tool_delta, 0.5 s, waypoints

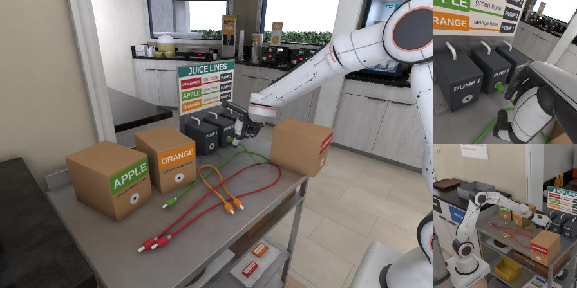R 83 428 911, -30 93 20, 21 -14 97, 14, tips 25 41 155, 24 92 157, 9 61 105, -14 56 92, -30 55 84. Base. Camera 504, 1 44 90, 100 -2 0

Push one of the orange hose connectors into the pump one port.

R495410486522510431499t499500499i500500500m500500500r500501502l500500500 B500500500
